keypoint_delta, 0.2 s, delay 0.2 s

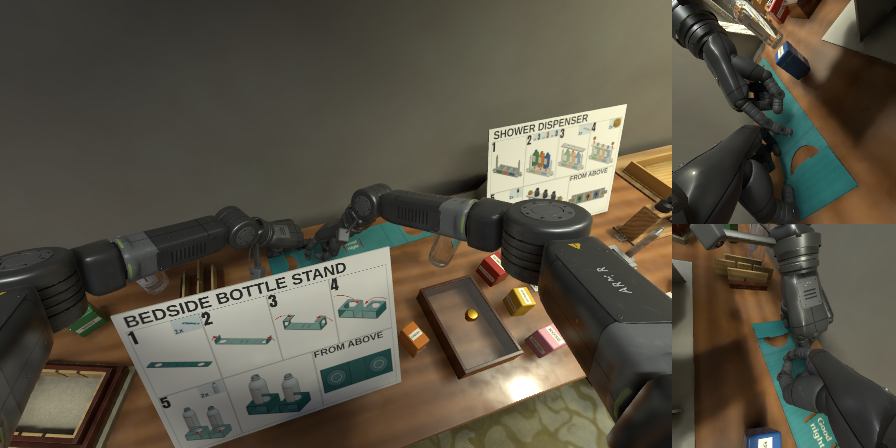R -10 652 425, 6 97 -25, -87 17 47, 0, tips 33 78 94, 29 111 120, 5 40 64, -10 38 59, -22 38 54. L -125 669 466, -13 96 26, -94 -3 -35, 27, tips 15 -17 106, 16 -75 108, 6 -44 73, -10 -40 65, -21 -39 59. Base. Camera 672, 0 76 65, 100 0 0

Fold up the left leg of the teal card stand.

R495508500510498496510500496t500501500i497500501m500500501r500500500l500500500 L499491496493500498502501501t502502500i500497500m500500502r500500501l500500500 B500500500
